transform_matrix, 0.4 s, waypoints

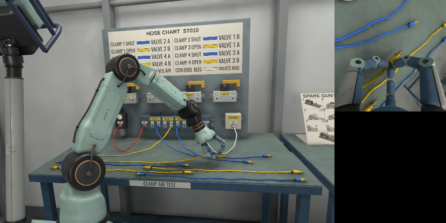R 316 -455 47, 0 -50 -87, -87 -42 24, 9, tips 0 -12 132, 14 8 130, -7 6 132. Base. Camera -706 -402 463, 97 16 -19, 15 -99 -4
matrix: 0.487 -0.873 0.005 0.316 -0.756 -0.424 -0.499 -0.455 0.438 0.239 -0.867 0.047; gripper: 0.009; thumb: 0.000 -0.012 0.132; index: 0.014 0.008 0.130; middle: -0.007 0.006 0.132
base: 0.000 0.000 0.000

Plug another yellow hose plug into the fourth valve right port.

matrix: 0.487 -0.873 0.003 0.316 -0.757 -0.424 -0.498 -0.453 0.436 0.240 -0.867 0.052; gripper: 0.000; thumb: 0.000 -0.010 0.130; index: 0.013 0.008 0.130; middle: -0.003 0.002 0.129
